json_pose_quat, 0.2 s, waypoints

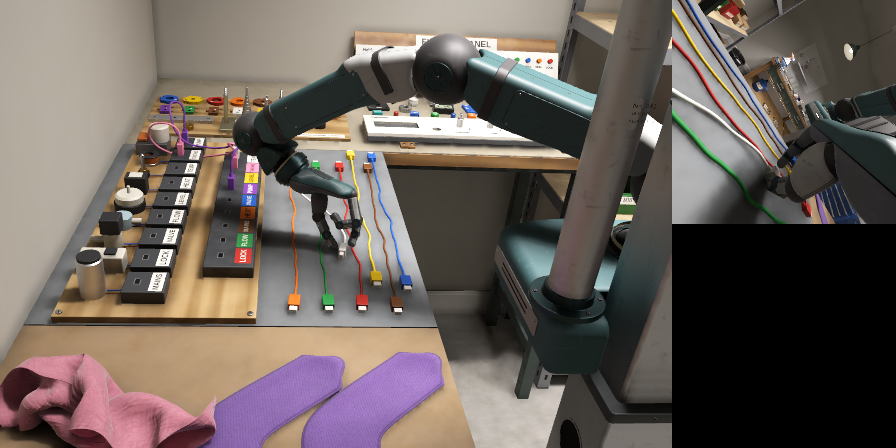R 283 412 25, -41 -20 -89, -13 -95 28, 7, tips 15 31 125, 15 63 126, 6 44 74. Base. Camera -686 522 608, 87 -9 -49, -7 -100 6
{"arm": {"position": [0.283, 0.412, 0.025], "rotation": [0.124, 0.968, -0.092, -0.198], "gripper": 0.007, "thumb": [0.015, 0.031, 0.125], "index": [0.015, 0.063, 0.126], "middle": [0.006, 0.044, 0.074]}, "base": [0.000, 0.000, 0.000]}

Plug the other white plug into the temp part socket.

{"arm": {"position": [0.284, 0.422, 0.029], "rotation": [0.118, 0.970, -0.088, -0.195], "middle": [0.007, 0.044, 0.074]}}
